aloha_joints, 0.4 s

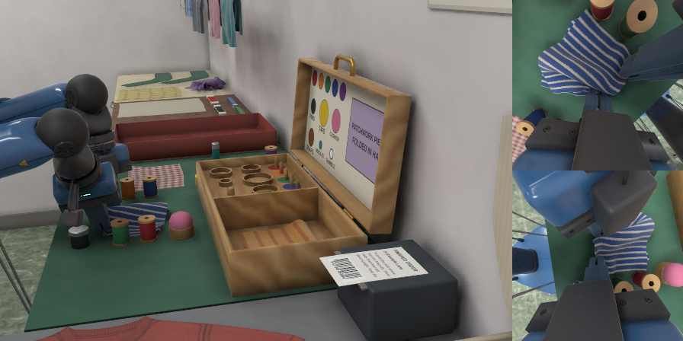R joints -4 -18 119 30 -91 -85, 350 -85 786, 12 51 -85, 99 0 14, 2. L joints -38 -3 109 1 -98 -29, 365 -16 775, 10 -11 -99, -92 -39 -5, 7. Torso joints 642. Base. Camera 453 -1056 1177, 17 94 -31, 98 -19 -3
[-0.668, -0.048, 1.902, 0.021, -1.709, -0.500, 0.07, -0.070, -0.307, 2.078, 0.524, -1.586, -1.481, 0.02, 0.642, 0.000, 0.000, 0.000]

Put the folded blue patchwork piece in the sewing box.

[-0.656, -0.043, 1.891, 0.021, -1.701, -0.513, 0.07, -0.070, -0.305, 2.077, 0.524, -1.588, -1.480, 0.00, 0.642, 0.000, 0.000, 0.000]
